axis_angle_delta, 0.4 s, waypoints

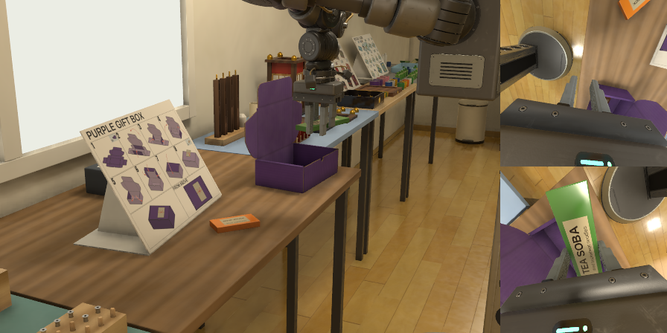R 465 -59 175, -1 0 -100, -97 26 0, 52. L 365 215 212, 0 0 -100, 100 -1 0, 25. Base. Camera -255 1600 546, 49 -83 -27, -86 -51 0

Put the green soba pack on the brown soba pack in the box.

right position: 4.8 4.8 -5.7; rotation: 0.02 -0.02 1.00 14.4; gripper: 4.6
left position: 0.0 0.0 0.0
base: 0.0 0.0 0.0
